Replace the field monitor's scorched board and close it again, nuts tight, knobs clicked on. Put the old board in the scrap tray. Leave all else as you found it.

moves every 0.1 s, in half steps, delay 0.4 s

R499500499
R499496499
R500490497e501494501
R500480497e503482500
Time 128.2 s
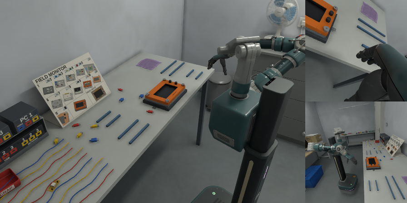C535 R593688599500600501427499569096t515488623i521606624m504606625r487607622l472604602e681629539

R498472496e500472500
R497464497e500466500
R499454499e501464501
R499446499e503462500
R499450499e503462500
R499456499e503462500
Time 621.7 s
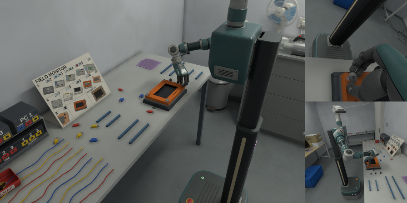C535 R542715606499600499555499416018t515530624i524564625m507563625r491540566l478539560e603650620

R503502500501550501500t502515495i499493498m499493497r500500497
R504500498500590500500t502515495i499493498m499492497r500500497l501500497
R504500498500610500500t503515495i499492498m500491497r500500497
R503500497500614500500r500500497l501500498e589462501
R503500497500614500500t506514496m500490496r500500497l500500498
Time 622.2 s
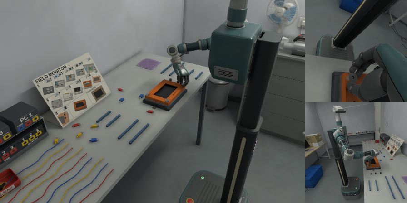C535 R542715606498600500543500410014t514533624i524562625m506562625r490540564l479539558e606649620

R501500499501612501500t507514496r500500497l500500498
R501500499501604501500
R501500499501598501500t509514496r500501498l500501498
R500500500501586501500
R500500500500570503500t511514495r499501498l500501498
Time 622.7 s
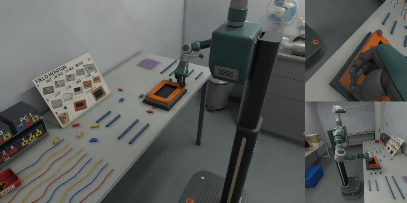C535 R543715607500600501440500420012t511534623i524560625m506562625r490540559l479540554e628639620

R501500496499560501500i497492497l500501498
R503498491500558500500e519496491
R503498491501544501500t511513496i497489496m500494497r500502499l500501499e519508488
R501498493
R501498493499506501500
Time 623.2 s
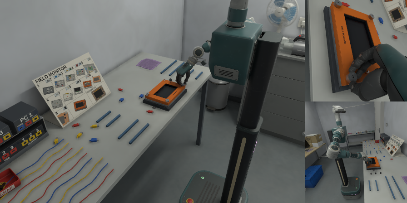C535 R542716607500600501403500475010t511535623i524562625m506558624r490541557l478541552e637629620

hold
Rt512513496m499497499
R502498489
Rt505506499i499495499m500499500
Rt499500500i500499500m501500500
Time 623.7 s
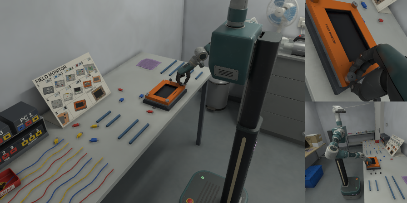C535 R542715608499600501401499489009t512535623i524563625m506556623r490543556l478542551e639630619

Rt500499500i500501500m501501500
Rt501498500i500501500m500502500
Rt502498500i500502500m500502500
Rt502497500i500503500m500503500
Rt503494500i500504499m500508500r500499502l500500502
Rt503494501i500502500m500510501r500498506l501498505
Rm500509501r500499504l501497505
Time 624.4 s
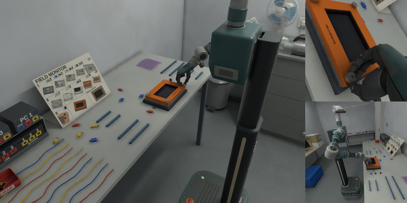C535 R543715607499600501401499490015t511532623i524565626m506559624r490543556l478542551e639630619

Rm500502501l501498505
Rr500498504l500500503
Rt501500500l500500502
Rl500500502
Rr500500502
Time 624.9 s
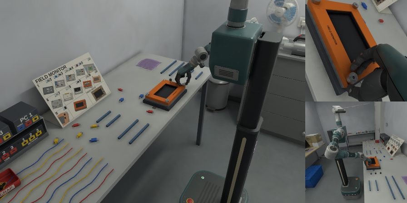C535 R543715607499600501401499489028t514526624i524568626m506570625r490541561l479539556e639630619

Rt500499500
R502486504501496499500t500498500i500502499m500502500r500501501
R505466518501490499500
R511466541500484500500i500502500
R518482563500478500500
R521498577500476500500
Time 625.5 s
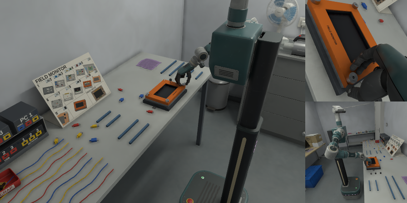C535 R543715607500600501401500488029t515525624i524569625m506569625r490540566l478539559e639629619

R521514583500474500500
R518530574500470500500
R510554545499466501500
R505564518501468501500
R502550504501480501500
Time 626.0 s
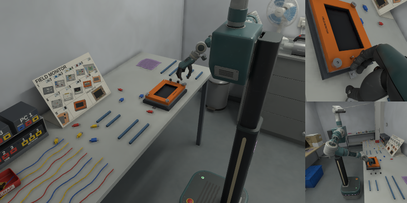C535 R546711622500600501404500472032t515524624i524571625m506571625r490540566l478539560e638622621

R500524500
R500508497501498499500
R503502497501498499500
hold
hold
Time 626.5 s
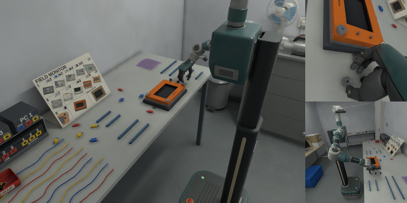C535 R548723632498600500413499451032t515524624i524571625m506571625r490540566l478539560e634636619

R501506499
R501516499
R501518499
R501512499
R500510497
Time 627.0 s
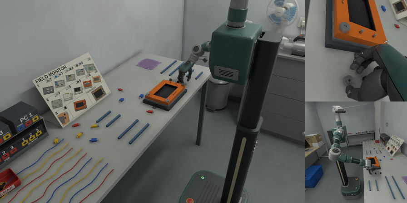C535 R548724632499600500413499450032t515524624i524571625m506571625r490540566l478539560e634637619

R500510497
hold
hold
hold
Rt500505500i500495500m500495500
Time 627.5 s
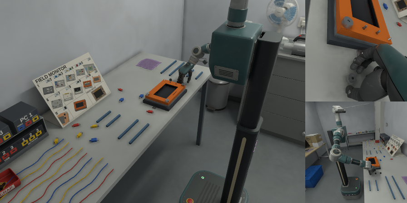C535 R548728632499600500413499450032t515524624i524571625m506571625r490540566l478539560e633640618

hold
Ri500494500m500495500
Rt500504500i500494500m500495500
Ri500494500m500495500
R500500497t500503500i500494500m500495500
Rt500499500i499498500m500495500
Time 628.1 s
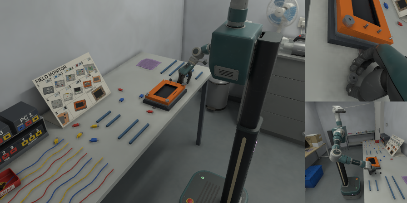C535 R548729632499600500413499450022t515528624i524565626m506566625r490540566l478539560e633640618

Rt501504499i499498499m500499499
Rt501512497i499495498m500497498r500500498l501500498
Rt502518494i499492497m499495497r500500497
Rm499493497r500500497l501500497
Rt502516495i498491497m500492497r500500497
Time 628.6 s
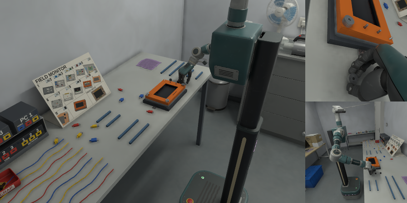C535 R548729632499600500413499450016t515529624i524560626m506561625r490540566l478539559e633640618

Rr500500497l501500498
Rr500500497l500500498
Rt501516495r500500497l500500498
R500480497500488500500
R500448497500466500500r500501498l500501498
